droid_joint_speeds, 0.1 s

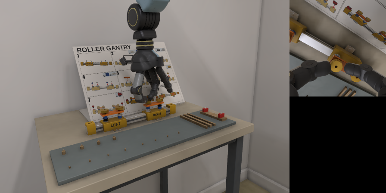R joints 24 59 -16 75 17 49 67, 740 -445 70, -1 0 -100, -36 -93 1, 23, tips 0 -24 158, 30 125 157, 0 22 161, -30 123 158. Torso joints 621. Camera 618 261 272, 18 -95 -26, -98 -17 -5

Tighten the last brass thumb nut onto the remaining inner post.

[0.00, 0.00, 0.00, 0.00, 0.00, 0.00, 0.00, 0.85, 0.000, 0.000, 0.000, 0.000, 0.000, 0.000, 0.000, 0.000, 0.000, 0.000, 0.000, 0.000, 0.000]
